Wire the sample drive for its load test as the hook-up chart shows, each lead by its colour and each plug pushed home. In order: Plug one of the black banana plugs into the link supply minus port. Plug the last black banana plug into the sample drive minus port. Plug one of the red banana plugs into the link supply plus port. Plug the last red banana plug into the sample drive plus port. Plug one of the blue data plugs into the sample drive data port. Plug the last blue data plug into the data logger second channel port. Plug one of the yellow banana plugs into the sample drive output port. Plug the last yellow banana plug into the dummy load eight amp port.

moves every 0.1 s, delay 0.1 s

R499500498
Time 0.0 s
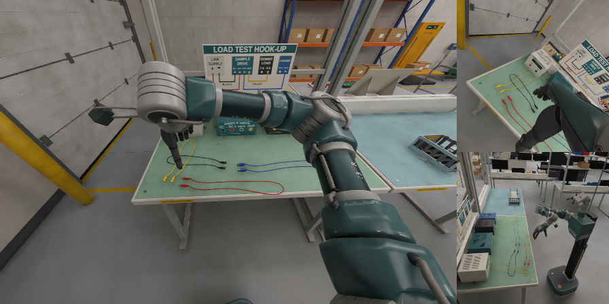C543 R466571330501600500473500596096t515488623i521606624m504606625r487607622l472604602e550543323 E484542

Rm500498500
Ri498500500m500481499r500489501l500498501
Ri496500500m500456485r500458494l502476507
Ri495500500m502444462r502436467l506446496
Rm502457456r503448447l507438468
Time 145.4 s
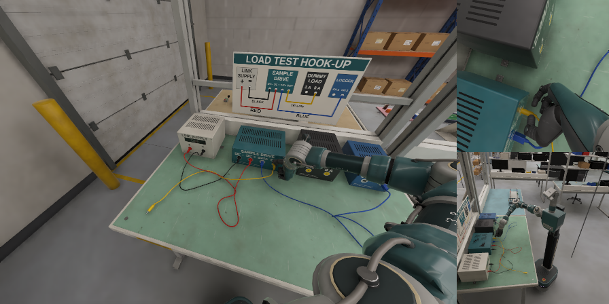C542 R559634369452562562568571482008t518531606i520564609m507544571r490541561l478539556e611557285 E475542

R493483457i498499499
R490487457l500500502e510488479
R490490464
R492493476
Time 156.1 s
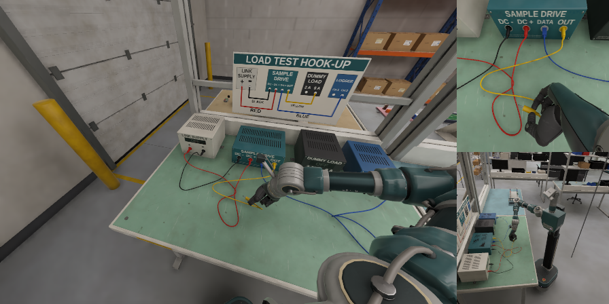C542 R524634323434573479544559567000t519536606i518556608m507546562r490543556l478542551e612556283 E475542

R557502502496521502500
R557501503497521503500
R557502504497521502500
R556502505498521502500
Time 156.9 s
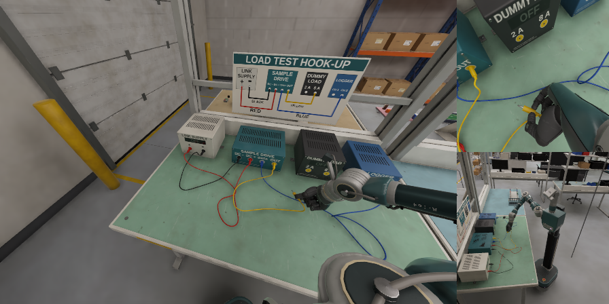C542 R573635329428567519569568524000t519536606i518556608m507546562r490543556l478542551e619542250 E475542

R554504510499524502500
R553504513499526502500
R550505516500527501500e501505501
R544505519500528501500t501509495i502491495m500500501
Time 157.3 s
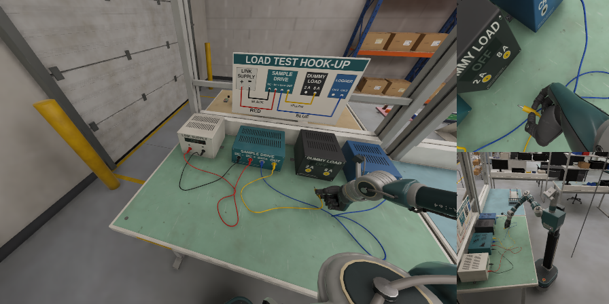C542 R593637334435565540571570502000t519536606i518556608m507546562r490543556l478542551e619540248 E475542

R537506521500528501500t501511494i502490494
R529506524500522500500t502513493i503488493
R520505528500512499500t501511494i502490494
R511503526t501509495i502491495
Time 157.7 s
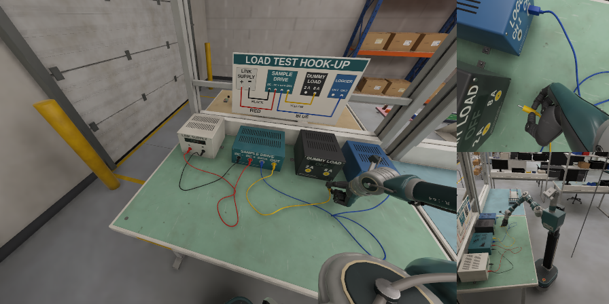C542 R609640344451564559567571478000t519536606i518556608m507546563r490543556l478542551e619543252 E475542

R505501519t501507496i501493496
R502500510
R500499504
hold
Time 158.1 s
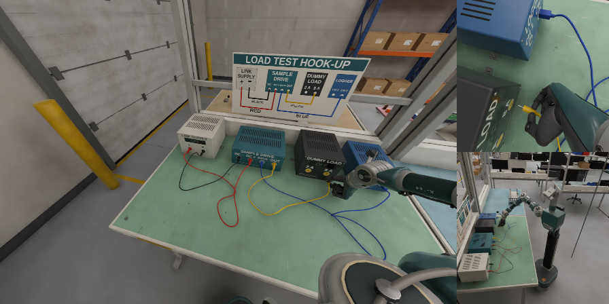C542 R611640351452565559567570477000t519536606i518556608m507546563r490543556l478542551e619546258 E475542

hold
hold
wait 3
R500499501499496501500
R501499504499493501500
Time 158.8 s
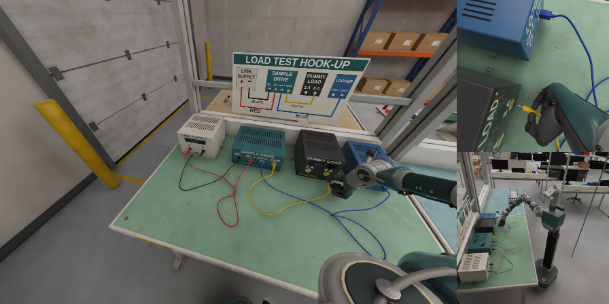C542 R611640351452565559567570477000t519535606i518556608m507546563r490543556l478542551e619546259 E475542

R501499506499492501500
R500499506499494500500
R500499504499496500500
R501499503
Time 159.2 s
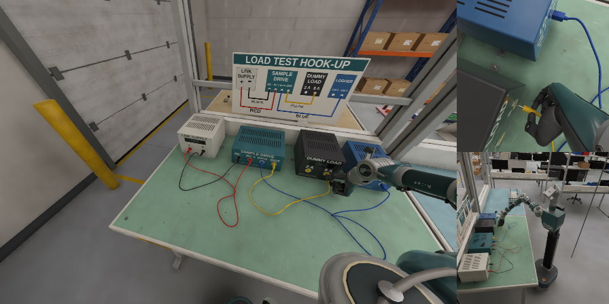C542 R612640353446565553569571483000t519535606i518556608m507546563r490543556l478542551e618548261 E475542

R501499503
R500499503
R499499503
R499499503
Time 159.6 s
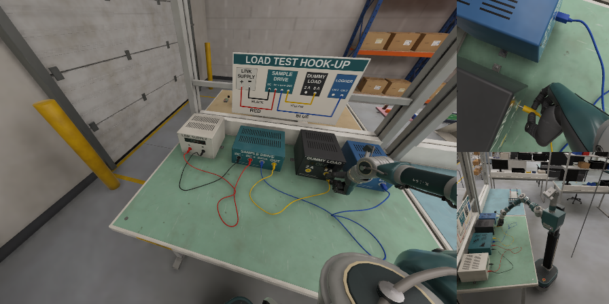C542 R613640354445565552569571483000t519535606i518556608m507546563r490543556l478542551e618548262 E475542

hold
Rt502509496i502491495
R499499501t502511495i502490494
Rt502512494i503488493
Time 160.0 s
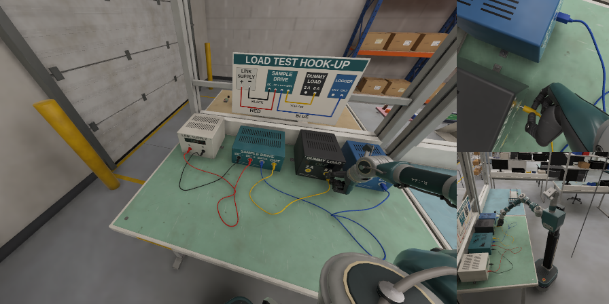C542 R613640355446565552569571483000t518536606i519556608m507546563r490543556l478542551e618548263 E475542

Rt502514493i503487492
Rt502515492i503486491
Rt502516491i503485490
hold
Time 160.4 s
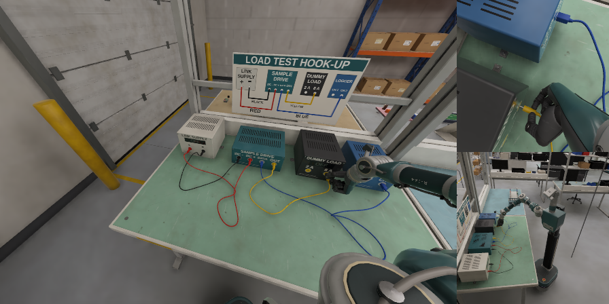C542 R613640355446565553569571483000t518536606i519556608m507546563r490543556l478542551e618548263 E475542

hold
hold
hold
hold
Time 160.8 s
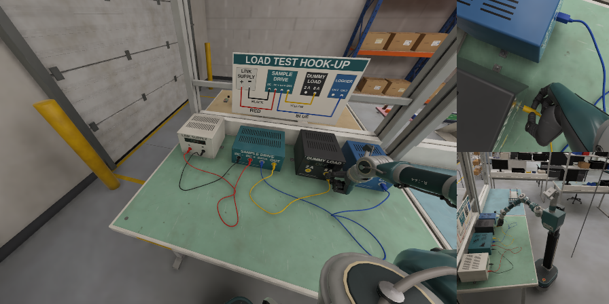C542 R613640355446566552569571483000t518536606i519556608m507546563r490543556l478542551e618548263 E475542

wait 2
R499498503t503518490i503483488
R499498505t503519488i503481486
R499498508t504520488i504481486
R499498509
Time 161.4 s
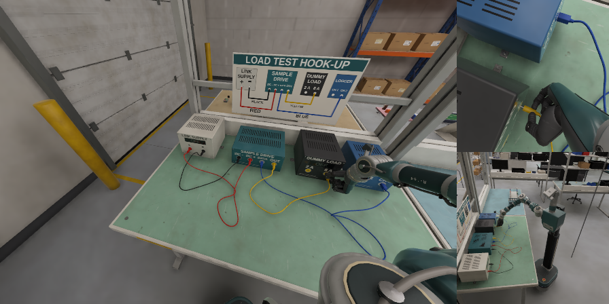C542 R613640356446565552569571483000t518536606i519556608m507546563r490543556l478542551e618549263 E475542

R499497509
R500497510
R500498512
R500498513
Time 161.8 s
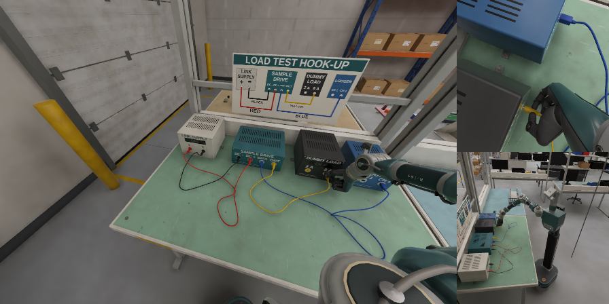C542 R613640358446566552569571482000t517537606i518557608m507546563r490543556l478542551e618549266 E475542

R499498511
Rt503519488
hold
hold
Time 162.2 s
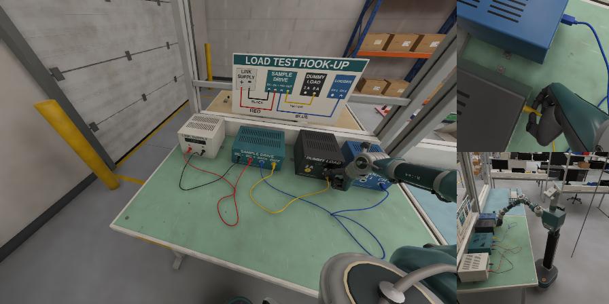C542 R614640359446566552569571482000t517537606i518557608m507546563r490543556l478542551e618550267 E475542

hold
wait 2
R498498506
R498499503
R498499500
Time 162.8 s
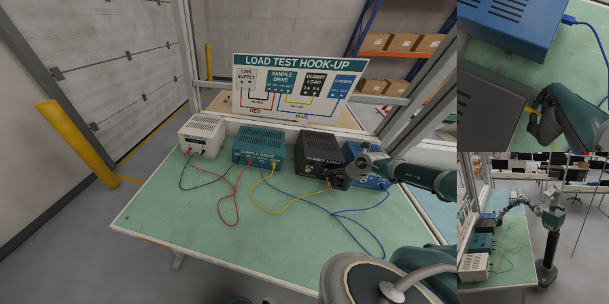C542 R614640359446566552569571482000t516537606i518557608m507546563r490543556l478542551e618550267 E475542

R498499498
R498500497
R497500497
hold
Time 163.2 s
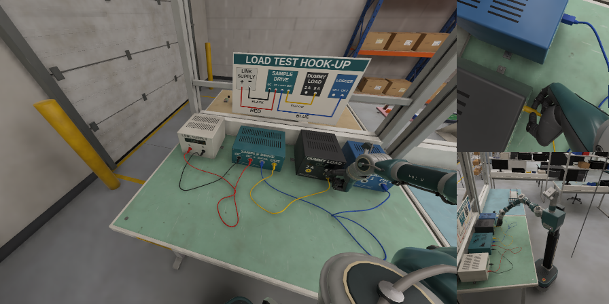C542 R614640357446565553569571483000t517537606i518557608m507546563r490543556l478542551e618549264 E475542

Rt503518489i504482488
R498499498t502518488i504481487
Rt503519487
Rt502515491i503485490
Rt501505497i501494497
R499498497t500499500i499500500
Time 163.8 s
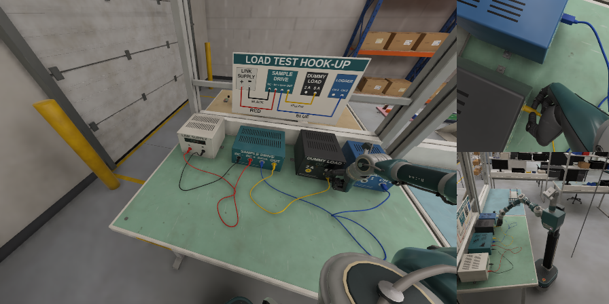C542 R613640357446565553569571483000t517537606i519557608m507546563r490543556l478542551e618549264 E475542

R500498498t500498500i499501500
R500498498t500498500i500502500
R501498498t500498501i500502500e501505498
R502496498t500495501i500506499m500499502r500499501l500499501e501505497
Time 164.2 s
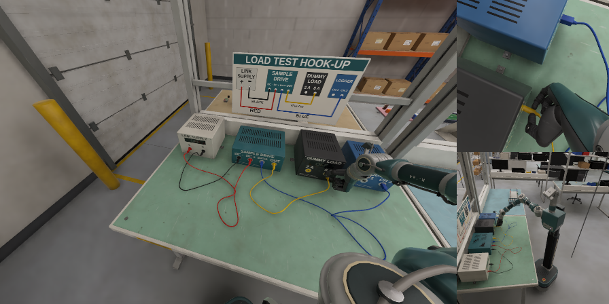C542 R614640357446566552569571483003t517534606i518559609m507546563r490543556l478542551e618549263 E475542

R506492498t500497500i499505499m500499505r500499502e501502496
R508489495i499503499m500500506r500498506l501498505e501498493
R506484484m500500506r500499504l500499504e502492483
R501482471m500500505r500498504l501498506e503489472
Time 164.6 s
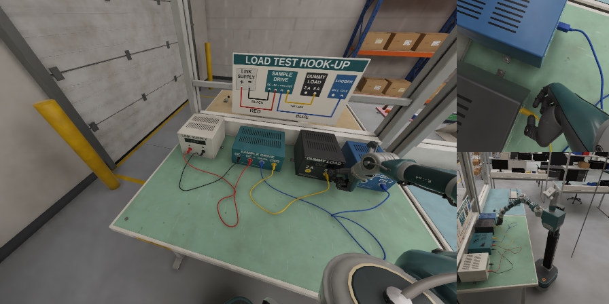C542 R616637356446565553569571483008t517531607i518564608m507545568r490541559l478540554e619550261 E475542

R495482459m500499505r500498504
R490484455m500500502l501499504
R489488459m500500502r500500502
R490492469500500500500m500500501r500500502
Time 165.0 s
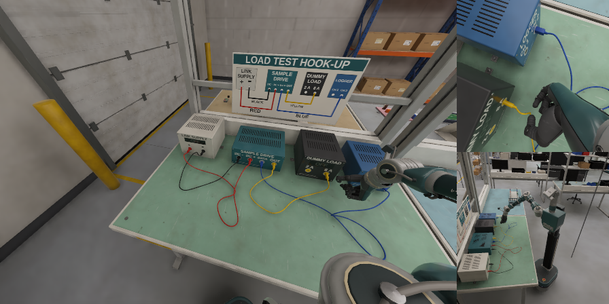C542 R614630340446565553569571483008t517531606i518564608m507544573r490539564l479539559e619543247 E475542

R494496483r500501501
Rr500501501
Rr500501501
R498500500
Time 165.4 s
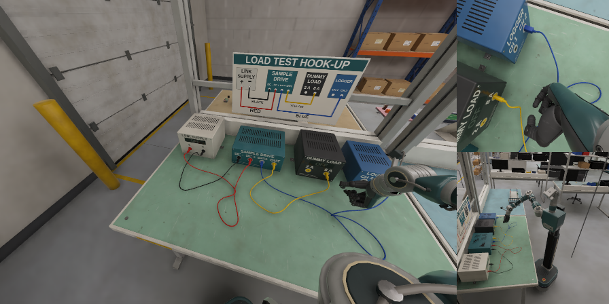C542 R613628334446565553569571483008t517531606i518564608m507544574r490540565l479539560e618539240 E475542

R498498499t500497500i500503500
R497488496t499491500i499508500
R497477492t499487502i499513500
R496464488t498488502i498513501e496494478
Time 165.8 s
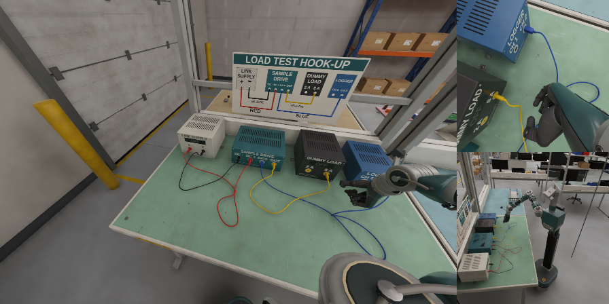C542 R612625333446565553569571483016t517526606i517569608m507544574r490540566l479539560e618538239 E475542

R495457486t499491501
R495460487
R496469489t500498500
R497481494
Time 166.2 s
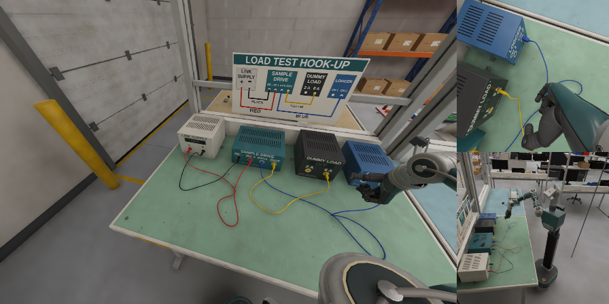C542 R611610328446566553569570483032t516515608i516579609m507544574r490540566l479539560e616534229 E475542

R498489497
R499495500
R499498500
hold
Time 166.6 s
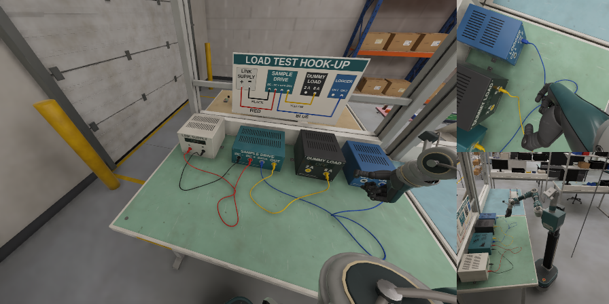C542 R610606327446565553569571483032t516515608i516579609m507544574r490540566l479539560e614532226 E475542

R498500500
hold
hold
R498500501
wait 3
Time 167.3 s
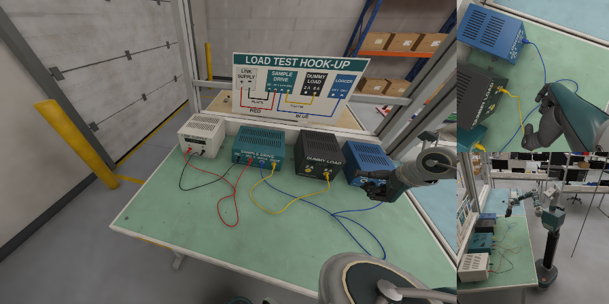C542 R610606327446565553569571483032t516515608i516579609m507544574r490540566l479539560e614532226 E475542

hold
hold
hold
hold
